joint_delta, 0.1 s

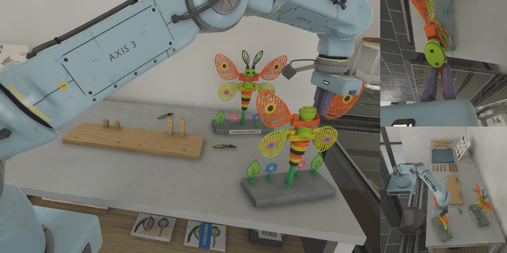R joints 49 56 -10 46 -21 94 -16, 471 -544 248, -2 -1 -100, 93 38 -2, 11. Torso joints 585. Base. Camera -126 -317 464, 88 13 -45, 16 -99 4

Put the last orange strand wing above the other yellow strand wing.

R502511500481492526489498 B500500500
